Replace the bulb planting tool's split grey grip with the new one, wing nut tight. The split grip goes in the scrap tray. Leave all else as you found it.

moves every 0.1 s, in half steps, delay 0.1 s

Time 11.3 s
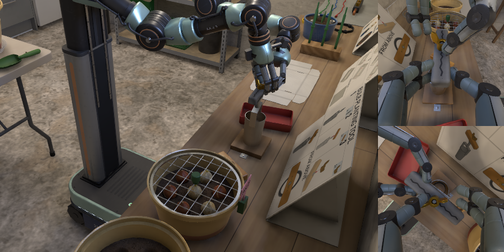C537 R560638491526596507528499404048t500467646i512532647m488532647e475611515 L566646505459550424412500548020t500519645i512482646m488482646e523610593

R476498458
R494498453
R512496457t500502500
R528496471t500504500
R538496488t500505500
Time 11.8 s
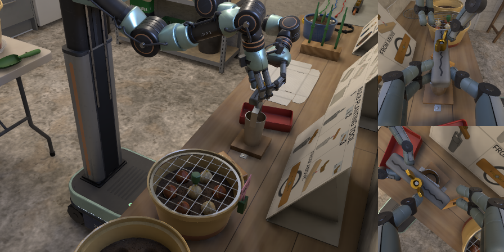C537 R558639481525597507529500404053t500462646i512532647m488532647e476607507 L566646504459550424412500547020t500519645i512481646m488482646e523610593

R543496506t500505500
R541496524t500505500
R530496540t500504499
R513498548
R492498548
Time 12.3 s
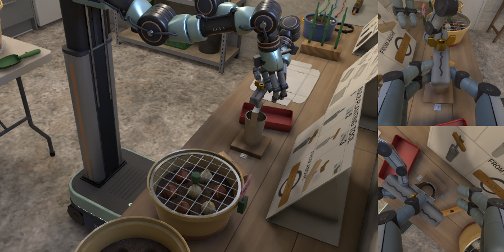C537 R568638485525597507529500404045t500470645i512532647m488532647e480600509 L566646505459550424412500547020t500519645i512481646m488482646e523611594

R473500544t500497501
R459500528t500496501
R451500512t500495501
R451500488t500495501
R458500473
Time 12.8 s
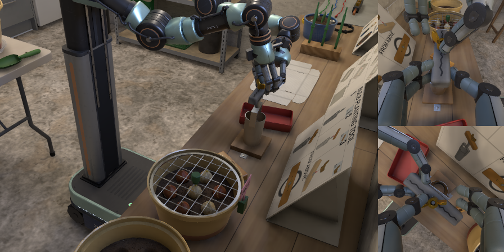C537 R562638492526596507528499404046t500469645i512532647m488532647e477609515 L566646505459550424412500548020t500519645i512482646m488482646e523611593

R472498459t500498500
R488498455
R510496456
R526496465t500503500
R538496482
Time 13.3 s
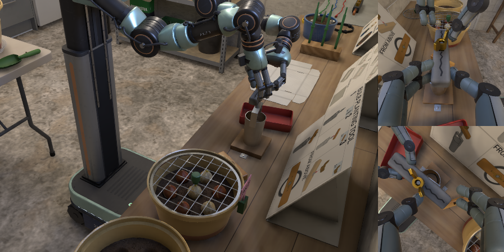C537 R558638482525597507529500404052t500463646i512532647m488532647e475608507 L566646505459550424412500547020t500519645i512481646m488482646e523610593

R542496499t500505499
R540496522
R533496537t500504499
R515496548
R499496549
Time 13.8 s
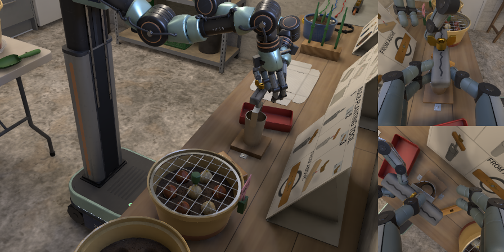C537 R568638484525597507529500404045t500470645i512532647m488532647e480600509 L566646505459550424412500547020t500519645i512481646m488482646e523611594

R478500544t500498501
R464502535t500496501
R454502515t500495501
R449500495t500495501
R455500476t500496501
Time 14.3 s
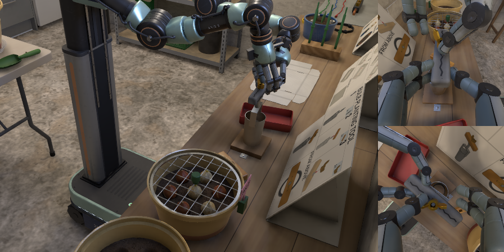C537 R563638492526596507528499404046t500469645i512532647m488532647e477608515 L566646505459550424412500548020t500519645i512482646m488482646e523611593

R467498463
R486498456501500502500
R502498454
R521496465t500502499
R534496477t500503499
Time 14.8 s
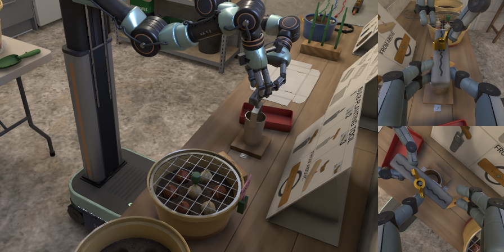C537 R557638483525597507528500404052t500463646i512532647m488532647e474610510 L566646505459550424412500547020t500519645i512481646m488482646e523610593

R541496496t500504499
R543496514t500505499
R536496534
R523496545t500503500
R503496550
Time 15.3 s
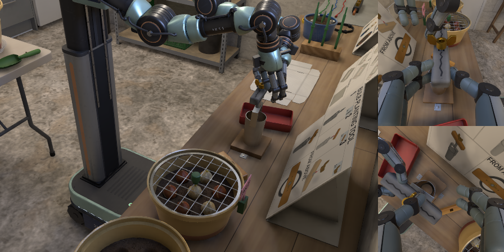C537 R567638484524597507529500404046t500469645i512532647m488532647e481599508 L566646505459550424412500547020t500519645i512481646m488482646e523611594

R484498549t500498500
R467500538t500496501
R454502521t500495501
R452500496
R455498482
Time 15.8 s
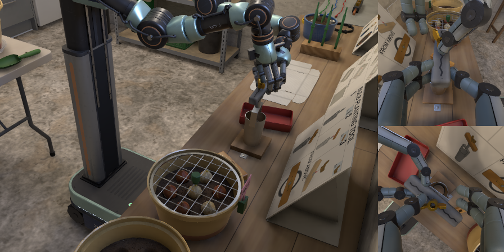C537 R562638492525597507528500404047t500468645i512532647m488532647e476609515 L566646505459550424412500547020t500519645i512482646m488482646e523610593

R470498475
R485498478
R495498487
hold
hold
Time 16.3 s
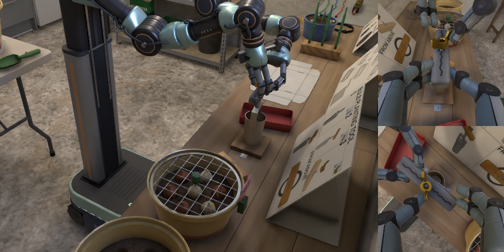C537 R557638487525597507528500404048t500467646i512532647m488532647e474611512 L566646505459550424412500547020t500519645i512482646m488482646e523610593

hold
hold
R502498516497496510500t500504500i500496500m500496500
R505498532494494519500t500505500i500495500m500495500
R512500534491492522500t500505500i500495500m500495500
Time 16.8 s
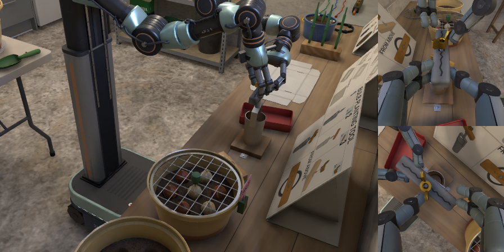C537 R557638489520598507530500405045t500468646i512530647m488530647e477608514 L566646505459550424412500547020t500519645i512482646m488482646e523610593

R515502529491492522500t500505500i500495500m500495500
R511502519491492522500t500505500i500495500m500495500
R507500512492492520500t500505500i500495500m500495500
R502498506496494512500t500505500i500495500m500495500
Rt500505500i500495500m500495500
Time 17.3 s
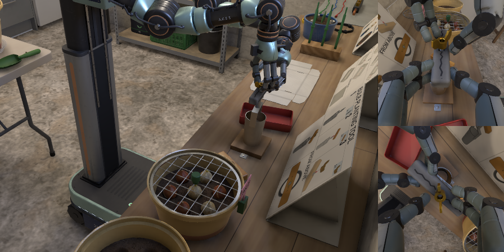C537 R560639494501600500537500407030t500476646i512523647m488523647e484595515 L566646505459550424412500547020t500519645i512482646m488482646e523610593

Rt500505500i500495500m500495500
Rt500505500i500495500m500495500
Rt500505500i500495500m500495500
Rt500505500i500495500m500495500
Rt500501500i500495500m500495500
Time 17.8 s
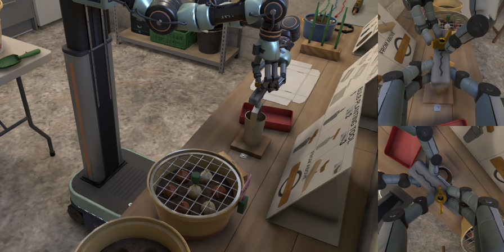C537 R561639494500600500537500407017t500482646i512517647m488517647e484594515 L566646505459550424412500547020t500519645i512481646m488482646e523610593

Ri500495500m500495500
Ri500495500m500495500
Ri500495500m500495500
Ri500495500m500499500
R496496501t500505498i500498499m500498499
R496492501t500511496i500495497m500495497
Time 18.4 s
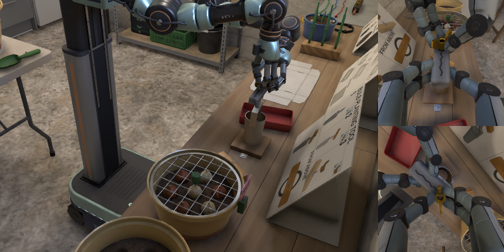C537 R561639494500600500537500407011t500482646i512510647m488510647e484594515 L566646505459550424412500547020t500519645i512482646m488482646e523610593

R496490501t500514495i500493496m500492496
R496488501t500510496i500494497m500493497
R496488501
R496486501i500493497
R494486502m500492497
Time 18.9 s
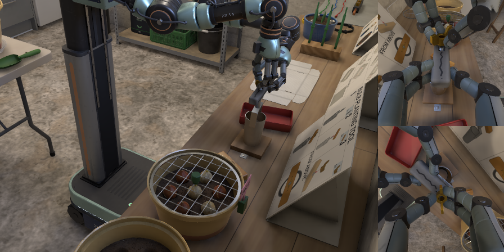C537 R561637494500600500537500407008t500485645i512510646m488510646e485594515 L566646505459550424412500547020t500519645i512482646m488482646e523610593

R494488502t500509497
hold
Rt500510496i500492497
hold
hold
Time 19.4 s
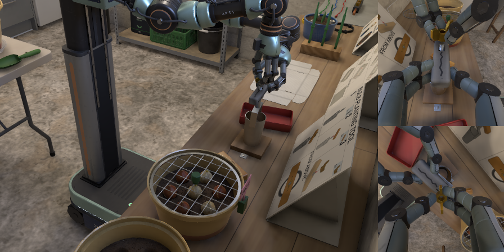C537 R560635494500600500537500407008t500485645i512510646m488510646e485594515 L566646505459550424412500547020t500519645i512482646m488482646e523610593

R493486488499506492500t500511496m500491497 L496492501
R490474474499514481500 L496486501
R483464459500520472500i500491496m500491496 L496482501
R477460453500524466500m500490496 L494478502
R466458448501528461500t500511495 L494474502
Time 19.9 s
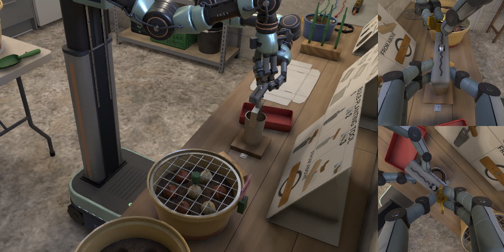C537 R560631490512599500529496404007t500485645i512510646m488510647e481600514 L566644505459550424412500547020t500519645i512481646m488482646e523611593

R459458451501530457500t500512495 L496472501
R449462455502530454500 L498466501
R440468458502530454500 L496460501
R427474465501532455500 L496456501
R419480470501532455500 L496454501
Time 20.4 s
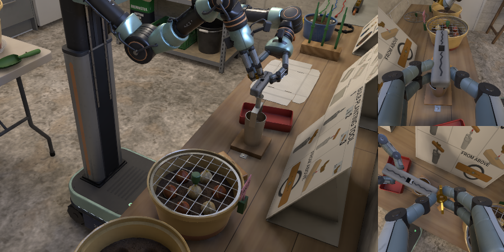C537 R550621477548588494501492400007t500485645i512509646m488510646e467619511 L566637505459550424412500547020t500519645i512481646m488482646e523611593

R418486479502528459500 L496456501
R417492483501526461500 L496460501
R428494490501522468500 L496476501
R443498495500516477500
R468498499500508487500 L499498503
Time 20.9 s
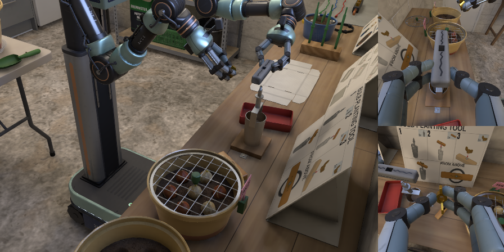C537 R530618471572566479474498404007t500485645i512509646m488510646e439637509 L566628505459550424412500547020t500519645i512481646m488482646e523610593

hold
hold
hold
hold
hold
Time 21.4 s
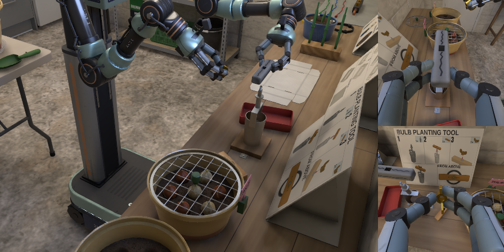C537 R526618470575562476470500405007t500485645i512509646m488510646e433639508 L566628505459550424412500547020t500519645i512481646m488482646e523609593

B499497496
B495488484
B490474466
B485461449
B481453438
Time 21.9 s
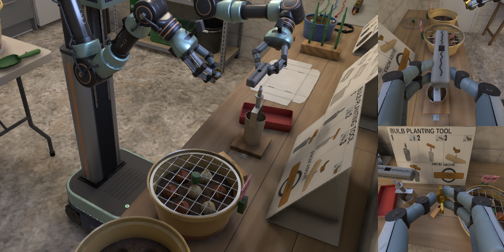C537 R518617464573562472466499406007t500485645i512509646m488510646e425639505 L560628497455549425414500552020t500519645i512481646m488482646e519610585

B478448433
B479449433
B482456441
B485464451
B491477469
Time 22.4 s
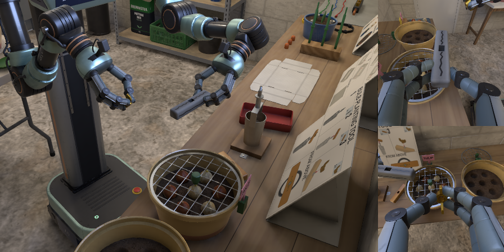C537 R457618427565561456444500417007t500485645i512509646m488510646e378639491 L506628448439551439430500571020t500519645i512481646m488482646e490610543

R508498507500502500500 B497491487
hold
hold
R503496503
hold
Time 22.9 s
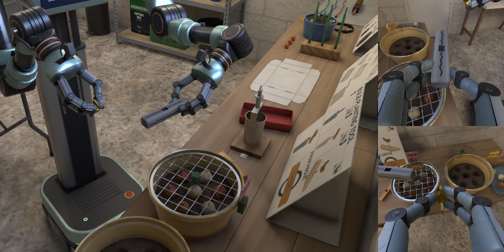C537 R450618424563562453440500420007t500485645i512509646m488510646e375639491 L499628443436550441432500573020t500519645i512481646m488482646e487609540

hold
hold
hold
hold
hold
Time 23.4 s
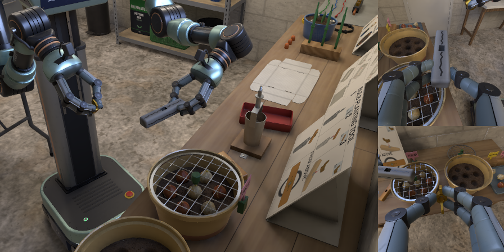C537 R449617423563561453440500420007t500485645i512509646m488510646e374639490 L498628443436550441432500573020t500519645i512481646m488482646e487609540

L499494506500498500500
L502482519500492500500
L509470536500482500500m500516495
L517458556501474502500
L523450569503468500500
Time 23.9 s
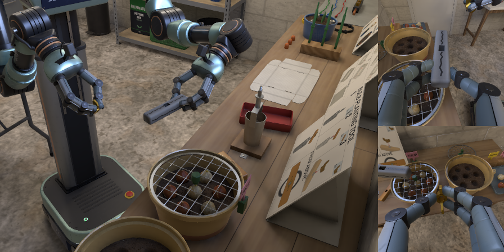C537 R450617423563562453440500420007t500485645i512509646m488510646e374639490 L500625446440550438428500569020t500519645i512481646m488482646e486614543

L526446579503462500500
L531446586504456502500
L536452592503452503500
L541458595504448502500
L544470596504446502500
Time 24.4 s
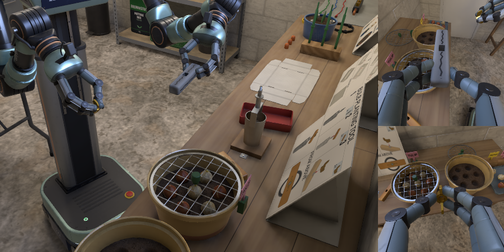C537 R450617424563562453440500420007t500485645i512509646m488510646e374639490 L508612466466552422408498538020t500519645i512481646m488481647e485628561

L548480597504444502500
L550496596504442502500
L551510592504444502500
L555524587503444500500
L557536583503444500500
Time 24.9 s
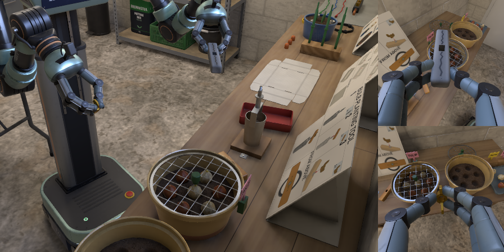C537 R450617424563562453440500420007t500485645i512509646m488510646e374639490 L522609491507555417401496488020t500519645i512481646m488481647e491632590

L555548574504446502500
L554558570504448502500
L556566566503450500500
L553570560504454499500
L553578555504456499500
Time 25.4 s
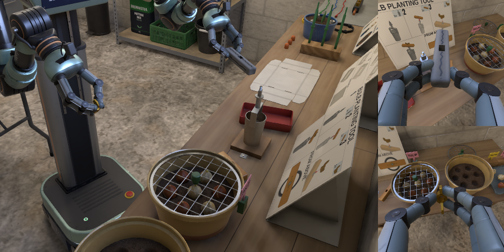C537 R450617424563562453440500420007t500485645i512509646m488510646e374639490 L538623511544558431417496444020t500519645i512481646m488481647e489631614

L552584551503456500500
L548584546503460500500
L547586542503462500500
L548592541503462500500
L546590535503464500500
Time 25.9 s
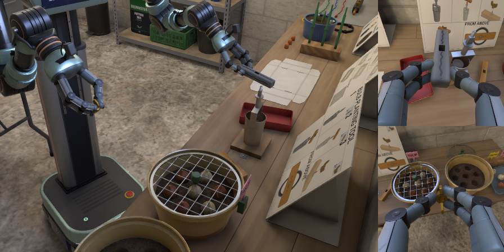C537 R450617424563562453440500420007t500485645i512509646m488510646e374639490 L552645524565560453443498418020t500518645i512481646m488481647e477635617

L545592533503466500500
L540584530503470500500
L533574525503474500500
L526560520503478500500
L514534511
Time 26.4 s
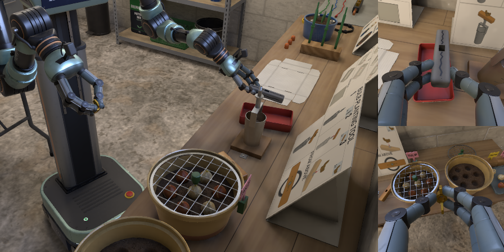C537 R450617424563562453440500420007t500485645i512509646m488510646e374639490 L565669533575561476471499404020t500518645i512481646m488481647e471640608

hold
L498498501
hold
L498500501t500480491i500516494m500516494
L503510500500498503500t500483493i500514495m500513495
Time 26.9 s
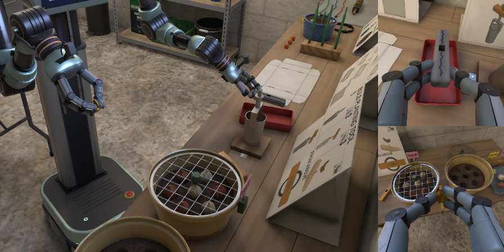C537 R450617424563562453440500420007t500485645i512509646m488510646e374639490 L566673534576562479474500404020t500519645i512481646m488481647e471640607

L506522498501500504500t500485494i500512496m500511496
L507534497502500506500t500487495i500510497m500510497
L509544498502500509500t500488496m500509497
L507546497503500510500t500489496i500509497
L504546499503500510500m500508497
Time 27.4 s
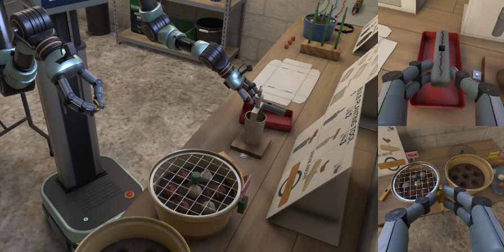C537 R450617424563562453440500420007t500485645i512509646m488510646e374639490 L568681533572566481474500403021t500519645i512481647m488481647e472640604

L503540500503500510500t500490496m500508498
L501534502502500509500t500490497i500508497m500507498
L498526501
L497522500500502503500
L498518501
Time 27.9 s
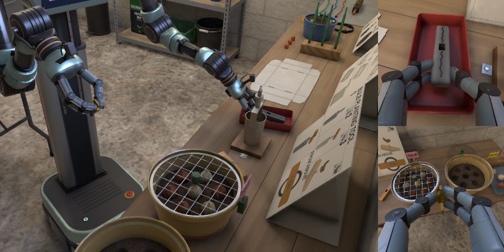C537 R450617424563562453440500420007t500485645i512509646m488510646e374639490 L569691533568571482474500403021t500519646i512481646m488481647e474640600

L498512501
Lt500490497
Li500507499
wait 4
L499498498
hold
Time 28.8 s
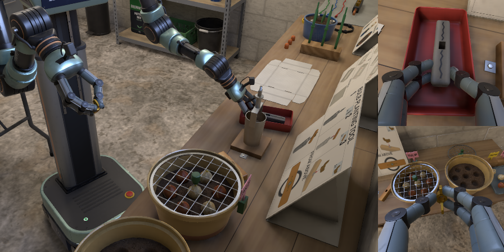C537 R450617424563562453440500420007t500485645i512509646m488510646e374639490 L569694533567572481473500404021t500519646i512481647m488481647e474640600

L499498498
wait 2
Lt500495498i500504499m500504499
Lt500499500i500501500m500501500
Lt500501500i500499500m500499500
Lt500502500i500497500m500497500
Lt500503500i500496500m500496500
Lt500506500i500495500m500494500
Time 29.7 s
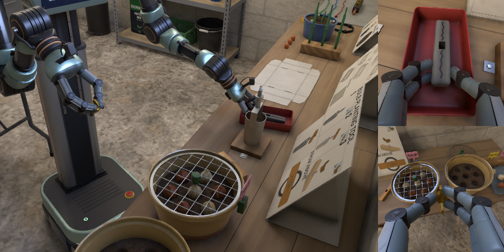C537 R450617424563562453440500420007t500485645i512509646m488510646e374639490 L569694533567572481473500404025t500521646i512479647m488479647e474640599

Lt500505500m500494500
Li500498500m500494500
Lt500501499
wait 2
L498496501t500502500
L498490501
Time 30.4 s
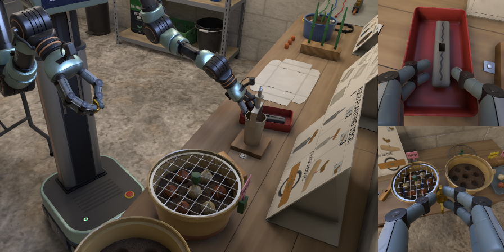C537 R450617424563562453440500420007t500485645i512509646m488510646e374639490 L569694533567572481473500404034t500525645i512475647m488474647e474640600

L498480501
L497470500m500501500
L494460499m500503500
L487456493501502502500t500499501
L473456486501506502500
